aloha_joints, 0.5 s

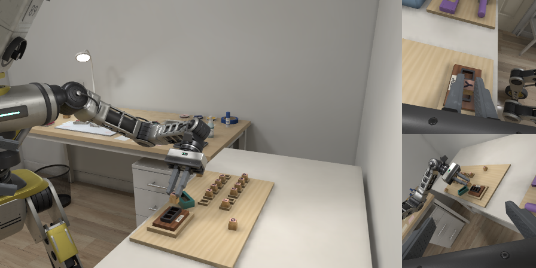R joints 33 31 -1 132 -90 88 14, 371 -101 277, 27 87 -42, 80 -44 -40, 110. L joints 24 52 -12 95 -79 83 -60, 458 257 100, 18 -75 -63, -97 -24 0, 17. Torso joints 345. Base. Camera 991 -317 508, -58 76 -30, 80 61 -1
[0.421, 0.909, -0.208, 1.658, -1.386, 1.443, -1.049, 0.15, 0.571, 0.546, -0.014, 2.303, -1.562, 1.544, 0.251, 1.00, 0.345, 0.000, 0.000, 0.000]

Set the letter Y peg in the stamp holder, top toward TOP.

[0.397, 0.897, -0.214, 1.639, -1.394, 1.426, -1.085, 0.00, 0.572, 0.546, -0.014, 2.303, -1.563, 1.544, 0.252, 1.00, 0.345, 0.000, 0.000, 0.000]
